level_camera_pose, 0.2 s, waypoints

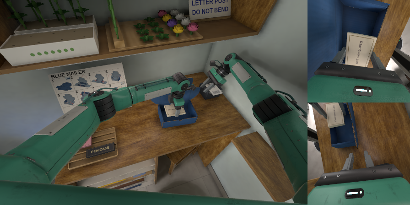R 313 583 615, -54 84 -10, -19 0 98, 33. L 123 636 492, 0 100 -1, 18 -1 -98, 77. Base. Camera 744, 0 76 65, 100 0 0
R578646404446584490481500598033 L531659373500600499518499402077 B500500500

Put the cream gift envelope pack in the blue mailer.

R578646404447584490481500598033 L536660376500600500518500402074
